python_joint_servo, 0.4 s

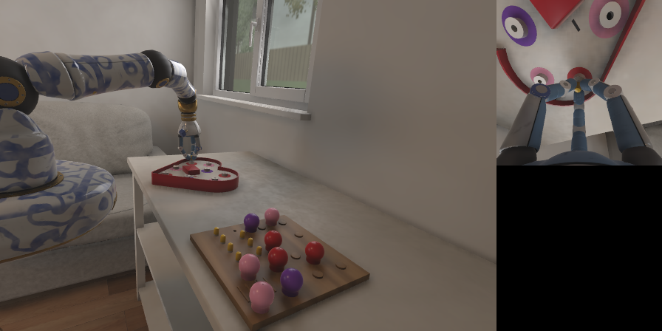R joints -33 75 51 48 -57 72 -53, 479 496 62, 9 1 -100, -56 82 -5, 7, tips 0 -13 146, 9 5 147, -10 5 146. Torso joints 535. Camera 287 -603 352, 36 89 -27, 93 -36 8
arm.servo_j([-0.580, 1.309, 0.892, 0.834, -0.987, 1.256, -0.924])
arm.gripper.move(0.007)
arm.move_thumb(0.000, -0.013, 0.146)
arm.move_index(0.009, 0.005, 0.147)
arm.move_middle(-0.010, 0.005, 0.146)
torso.move(0.535)

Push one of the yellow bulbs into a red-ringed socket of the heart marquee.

arm.servo_j([-0.582, 1.316, 0.889, 0.832, -0.989, 1.249, -0.924])
arm.gripper.move(0.000)
arm.move_thumb(0.000, -0.003, 0.141)
arm.move_index(-0.003, -0.004, 0.139)
arm.move_middle(0.000, -0.002, 0.140)
